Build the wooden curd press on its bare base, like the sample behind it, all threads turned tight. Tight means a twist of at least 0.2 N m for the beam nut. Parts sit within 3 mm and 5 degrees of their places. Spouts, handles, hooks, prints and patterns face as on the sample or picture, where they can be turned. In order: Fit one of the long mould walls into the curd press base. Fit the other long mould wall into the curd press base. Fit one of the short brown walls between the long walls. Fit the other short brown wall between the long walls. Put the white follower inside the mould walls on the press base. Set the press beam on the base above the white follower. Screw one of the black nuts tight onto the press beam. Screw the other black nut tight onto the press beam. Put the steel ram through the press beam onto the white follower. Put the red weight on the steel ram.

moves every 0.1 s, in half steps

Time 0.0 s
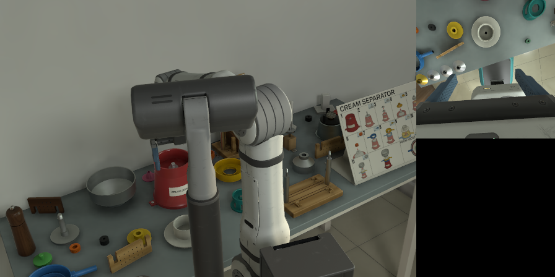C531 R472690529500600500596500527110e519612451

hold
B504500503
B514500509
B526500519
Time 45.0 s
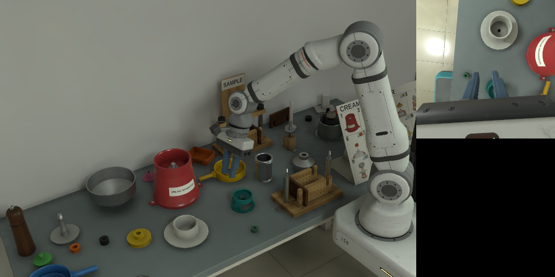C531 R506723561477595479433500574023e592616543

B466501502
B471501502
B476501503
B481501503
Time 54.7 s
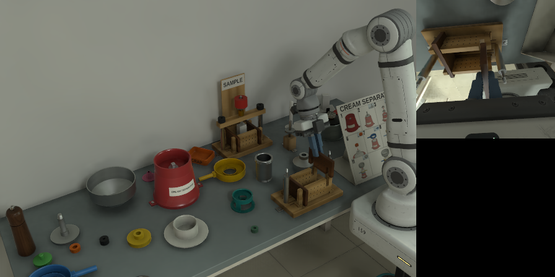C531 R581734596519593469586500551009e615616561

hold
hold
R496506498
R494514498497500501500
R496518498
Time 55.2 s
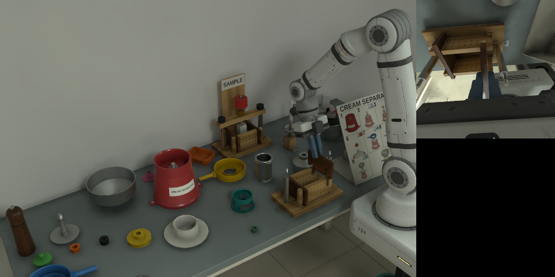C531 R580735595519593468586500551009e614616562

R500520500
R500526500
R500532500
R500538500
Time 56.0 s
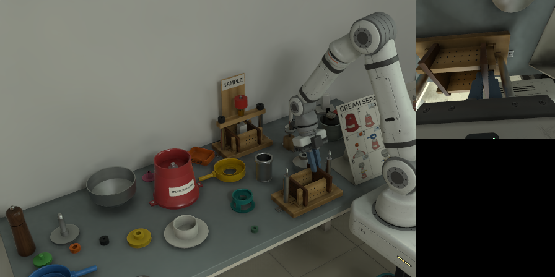C531 R580750596519593468586501551009e607621571

R500524500
R500514500
hold
hold
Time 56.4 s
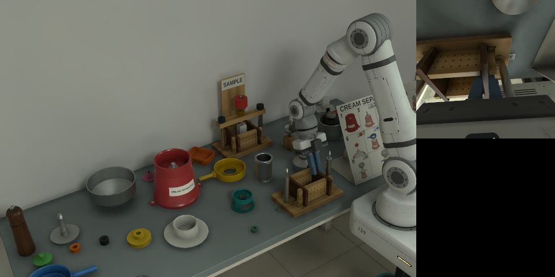C531 R580752596518593468586501551009e605622573

R500500500500500500514
hold
hold
hold
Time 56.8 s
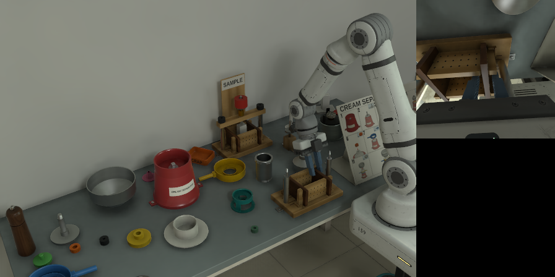C531 R580752596518593468586501551023e605622573

hold
hold
R500486500
R500462500
R500432500
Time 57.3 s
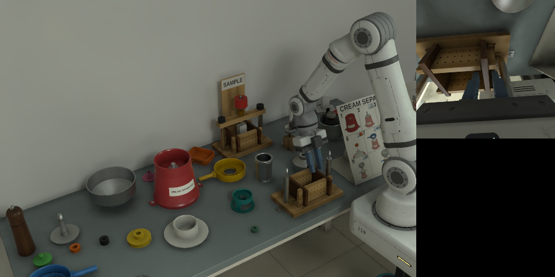C531 R580749596518593468586501551023e607620571

R500406500
R502390505
R505386515502500501500
R509390532504502502533
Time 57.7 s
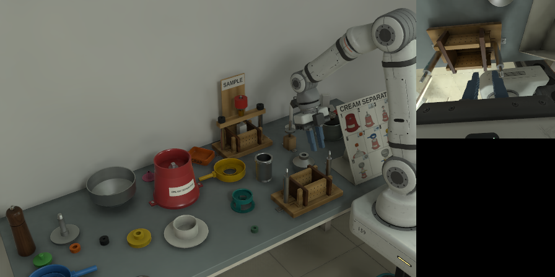C531 R580728597518593469586501551023e617615559

R513394548506504500500
R516398561506506500500
R518402568508508501500
R518406572508508501500
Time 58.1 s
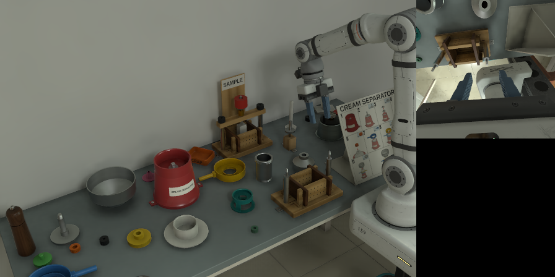C531 R583707608516595472588499548050e623613554

R517406574508508501500
R520418579510508502500
R523436587512508503500
R525470599512508503500
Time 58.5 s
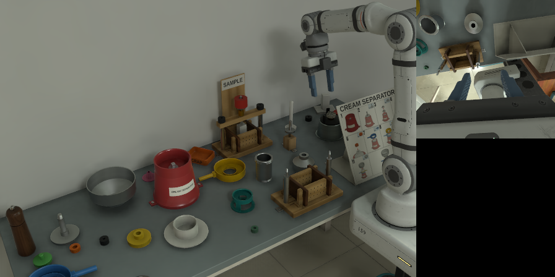C531 R588690624512597478591498542056e624614556

R527506608514510503500
R527534613514510503500
R528544611516510504500
R528550611516510504500
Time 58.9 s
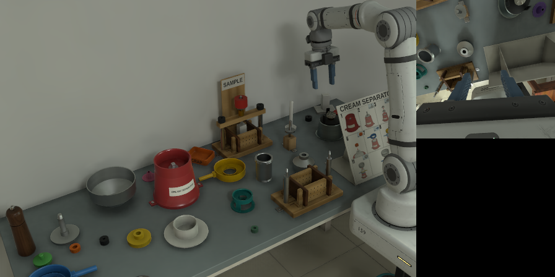C531 R594695649508599488594497535056e622617568

R528550611516512504500
R528550611516512504500
R528548611516510504500
R528548611516510504500
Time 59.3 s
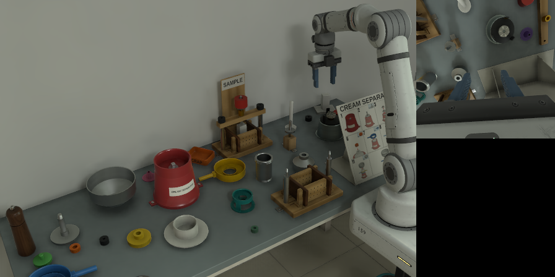C531 R600705671504600497596497527056e621622583

R528548611516510504500
R528550611516512504500
R528548611516512504500
R528548611516510504500
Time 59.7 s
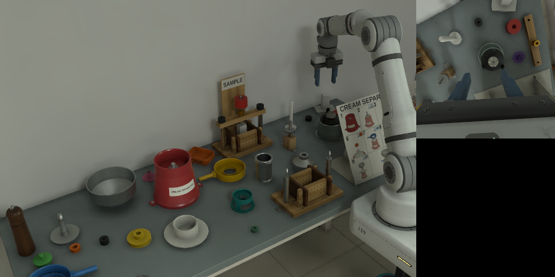C531 R606715693502600506598497519056e622631598

R528548611516510502500
R528548611516510502500
R528548611516512504500
R528550611516512504500
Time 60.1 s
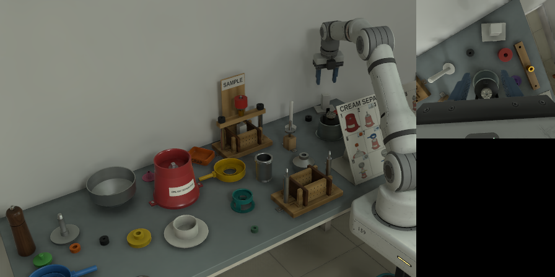C531 R612724715500599516599498511056e623644613

R528550611516510504500
R525558603514510503500
R520572588512508503500
R513576564510506502500
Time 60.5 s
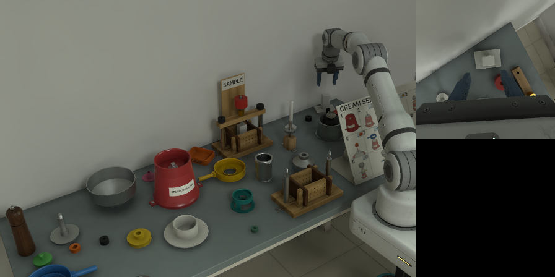C531 R617735733500597523600499505056e625663627

R507566535
R503544514504502502500
R500522504
hold
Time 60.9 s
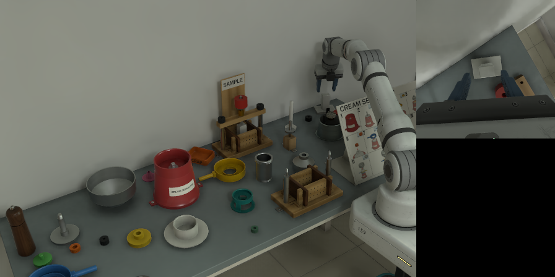C531 R618745738499597526600500503056e626670631

R498500499
hold
hold
R503512503500496500500
R504526506500492500500
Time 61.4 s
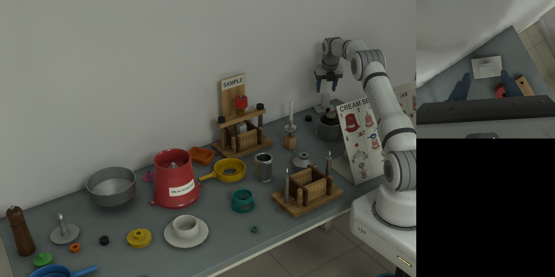C531 R618745738499596526600500505056e626670631

R504534506500492500500
R501532503500494500500
R500528500
R500524500
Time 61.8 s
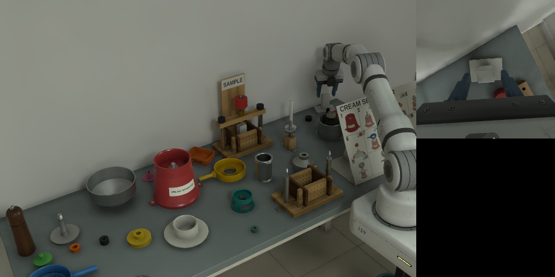C531 R619751738498597526600500509056e626674632

R500516500
hold
hold
R500498500500500500460
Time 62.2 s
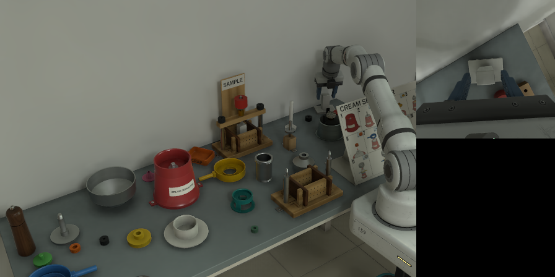C531 R619754739498597526600500509056e626674633

R500498500500500500460
R500500500500500500460
R498500499500500500460
R498500499500500500460
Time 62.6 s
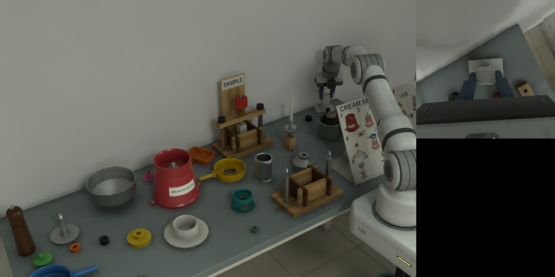C531 R619754739498597526600500509032e626674633

hold
hold
hold
R500474500
R501448498
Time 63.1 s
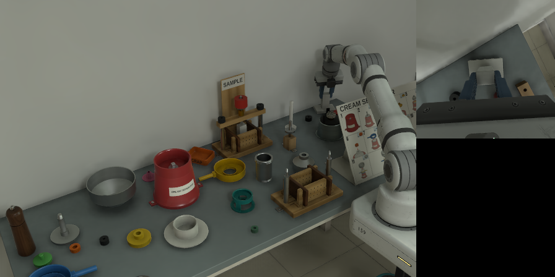C531 R619751739498597526600500509031e626674633

R499414493500496500500
R495402485500490500500
R489402469500478500500
R483418452500468500500
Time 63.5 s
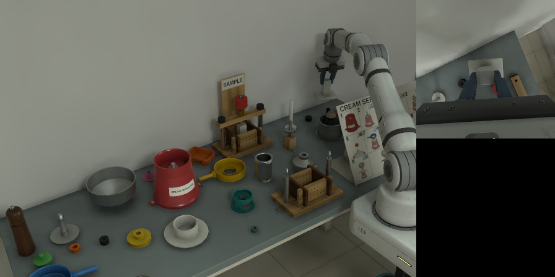C531 R617733734495596526598500519031e626664628

R479440440500462500500
R477456439500460500500
R479466440498460499500
R479466440498460499500
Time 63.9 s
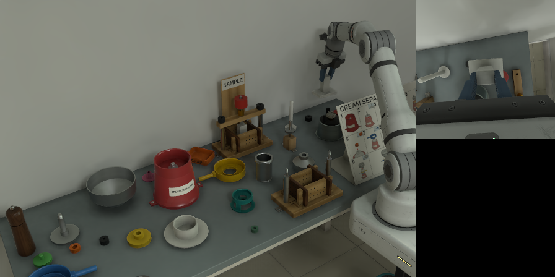C531 R613725724489596524590499543031e627649618

R479468440497460501500
R479468440499460502500
R479468440500460500500
R479466440500460500500
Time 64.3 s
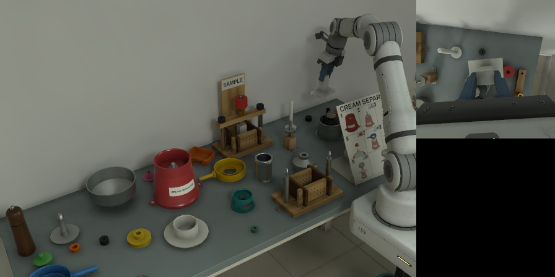C531 R608717710482596519572500569031e627639609

R479468440498460499500
R481470440498460499500
R481468440500460500500
R480466438500460500500
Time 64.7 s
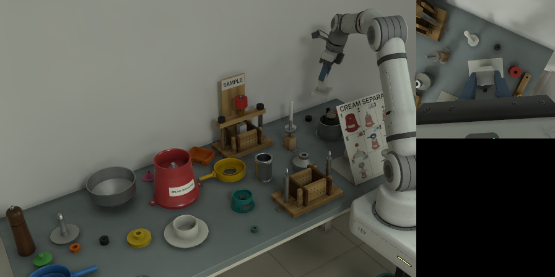C531 R604711698477596513550500587031e627632600

R480468438500460500500
R479468440498460499500
R481468440498460499500
R481468440499460502500
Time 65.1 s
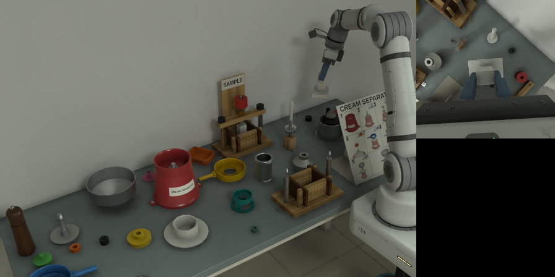C531 R600704685475597506524500597031e626627592

R482468439499460502500
R482468439500460500500
R482468439498460499500
R482468439500460500500
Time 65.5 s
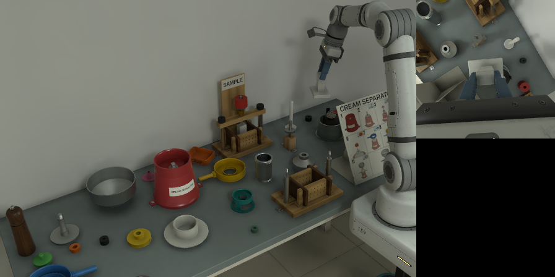C531 R596698673474597499495500600031e626622584

R484468439500460500500
R482468439500460500500
R481468440498460499500
R483468441498460499500
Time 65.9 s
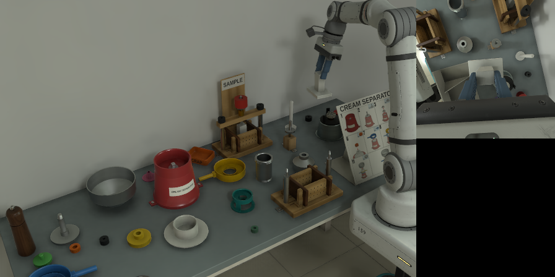C531 R593692662475597493471500596031e626619576

R484468439500460500500
R484468439500460500500
R484466439500460500500
R483468441497460501500
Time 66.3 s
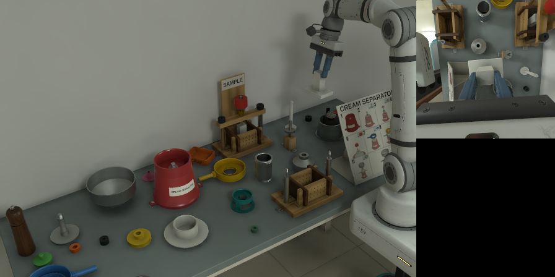C531 R589685648479597485442500581031e626616568

R484470439497460501500
R484470439500460500500
R484476439500460500500
R483484441500460500500
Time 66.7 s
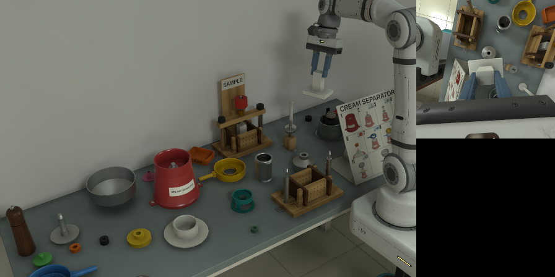C531 R586680637483597481424500564031e626614560

R483492441498460499500
R485500442500460500500
R486516440500460500500
R485534442500460500500
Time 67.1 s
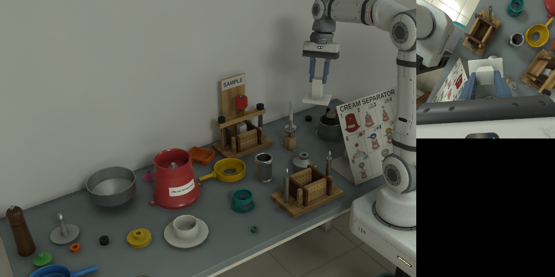C531 R583681624491597476407500537031e627613554

R485548442498460499500
R485554442498460499500
R485558442499460502500
R485558442499460502500
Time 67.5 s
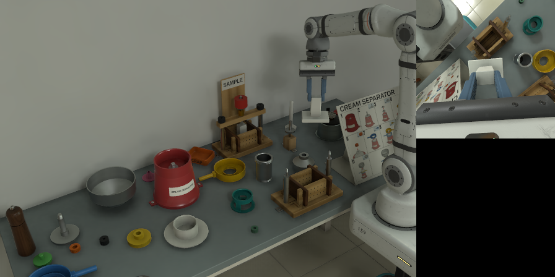C531 R579693612498597474400500509031e628613550

R485560442500460500500
R484558444500462500500
R484558444500462500500
R484558444499460502500
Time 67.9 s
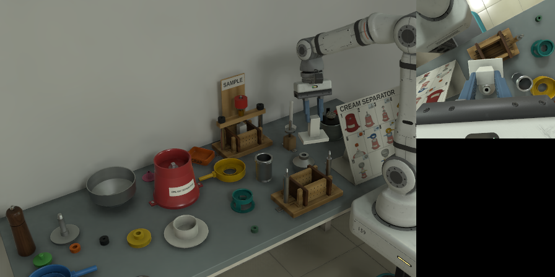C531 R577703601504597474401500485031e627612547

R485562442500460500500
R486564445500460500500
R486574449500464500500
R487582458499470502500
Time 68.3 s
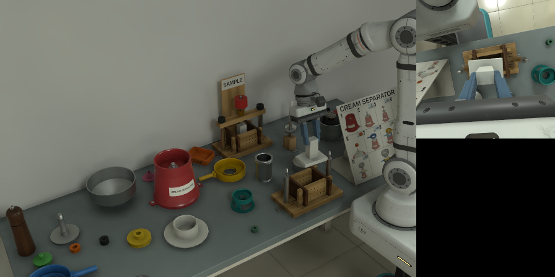C531 R573717590511597477409501458031e625613548

R492576471499480502500
R495556485500490500500
R500530496
hold
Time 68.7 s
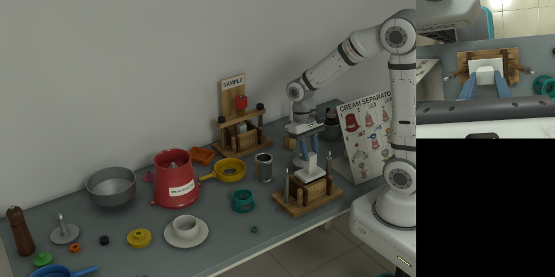C531 R572730586513597478414501450031e619614552

hold
hold
hold
hold
R493502501499500502500
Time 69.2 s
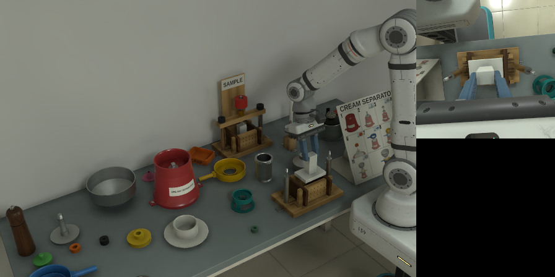C531 R572730586513597478414500450031e619614552

R488508502
R491512501497500501500
R496516500
R500518500
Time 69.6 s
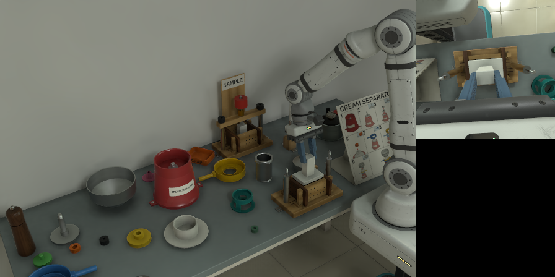C531 R571733586512596477414499450031e617614554

R500520500
R500526500
R500534500
R500538500
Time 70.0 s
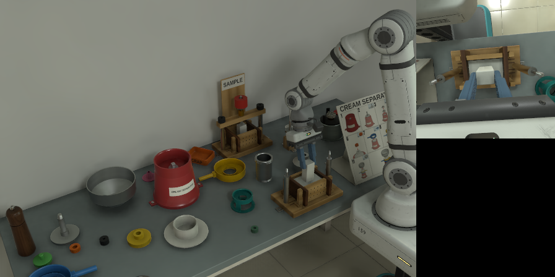C531 R571739586513596477414499450031e614615556

R500536500
R500536500
R500536500
R500530500
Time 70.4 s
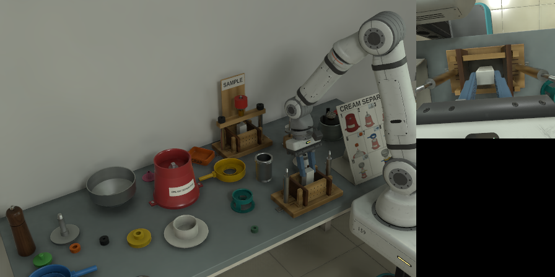C531 R571745586513596477414499450031e609617561

R500520500
R500510500
hold
hold
R500500500500498500510
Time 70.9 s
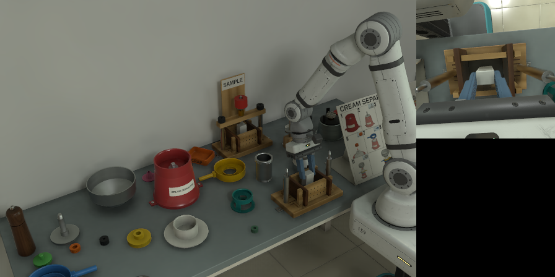C531 R571748586513596477414499450031e607618562

hold
hold
hold
R500486500
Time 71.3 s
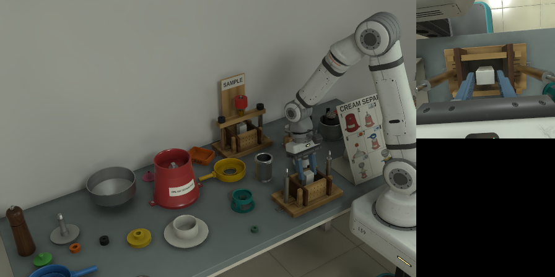C531 R571748586513596477414499449041e607618562

R502464501500502500500
R507434509502504501500
R515412521502508501500
R524402536503514499504
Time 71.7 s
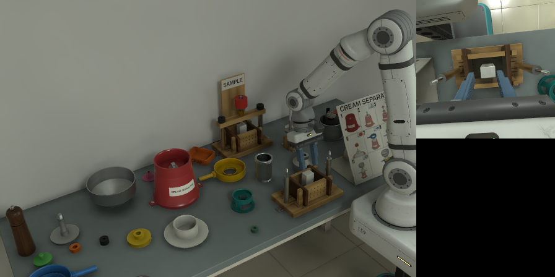C531 R572736588512597477413499452041e615615556

R536404549503520499500
R542410560503522497500
R545414566503524497500
R546416568503524497500
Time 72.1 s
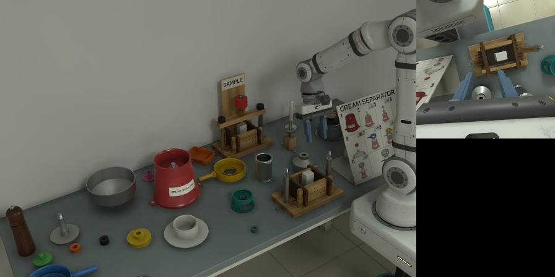C531 R580718600509597478406501465045e625613550

R546416568505526498500
R546416566505526498500
R547418569505526498500
R551428575505526498500
